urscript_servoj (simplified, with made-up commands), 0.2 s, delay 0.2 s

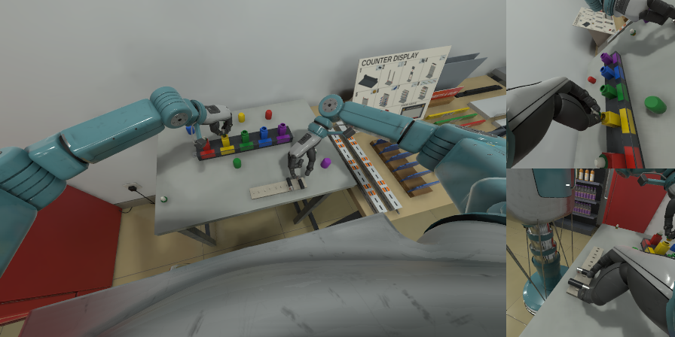R joints 53 51 -65 84 112 -84 -57, 353 -242 42, -53 1 -85, 2 100 0, 17, tips 15 25 124, 15 69 126, 7 43 74. L joints 75 22 -83 90 54 -47 9, 548 -14 109, 21 0 -98, -48 87 -10, 3, tips 15 -37 124, 24 -54 125, 6 -56 125. Torso joints 313. Base. Camera 131 -16 551, 48 -12 -87, -25 -97 0
right: servoj([0.9238, 0.8943, -1.1340, 1.4707, 1.9616, -1.4684, -0.9865])
right: rq_move(211)
right: set_thumb([0.015, 0.025, 0.124])
right: set_index([0.015, 0.069, 0.126])
right: set_middle([0.007, 0.043, 0.074])
left: servoj([1.3103, 0.3898, -1.4408, 1.5639, 0.9384, -0.8210, 0.1524])
left: rq_move(247)
left: set_thumb([0.015, -0.037, 0.124])
left: set_index([0.024, -0.054, 0.125])
left: set_middle([0.006, -0.056, 0.125])
set_torso([0.313])
set_base([0.000, 0.000, 0.0000])

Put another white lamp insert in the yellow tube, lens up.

right: servoj([0.9121, 0.8808, -1.1364, 1.4474, 1.9525, -1.4595, -1.0027])
right: rq_move(232)
right: set_thumb([0.015, 0.030, 0.124])
right: set_index([0.015, 0.063, 0.126])
left: servoj([1.3145, 0.3741, -1.4459, 1.5447, 0.9538, -0.8333, 0.1447])
left: rq_move(255)
left: set_thumb([0.015, -0.041, 0.123])
left: set_index([0.023, -0.052, 0.124])
set_base([0.000, 0.000, -0.0001])
